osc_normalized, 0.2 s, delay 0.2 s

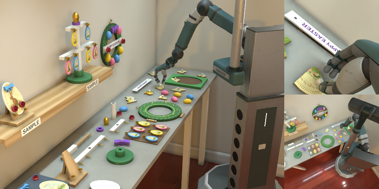R 509 371 49, 0 0 -100, 79 62 0, 18, tips 15 30 124, 24 64 125, 7 63 125. Base. Camera -1917 1357 1046, 87 -31 -39, -33 -94 1

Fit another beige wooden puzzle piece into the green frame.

[-0.002, -0.001, -0.055, 0.000, 0.000, 0.000, 0.61, 0.000, 0.000, 0.000, 0.000, 0.000, 0.000, 0.000, 0.000, 0.000, 0.000, 0.000, 0.000]
